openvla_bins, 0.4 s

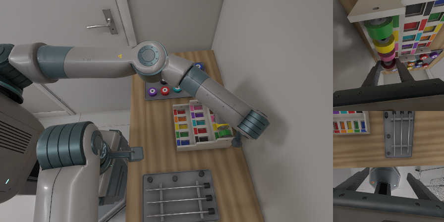R -134 178 472, 3 48 88, -11 87 -47, 128. L 233 -14 706, -2 -20 98, -100 8 0, 49. Base. Camera 1556, -3 -48 -88

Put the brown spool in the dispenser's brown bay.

128 128 128 128 128 128 255 129 132 135 128 128 128 89 128 128 128
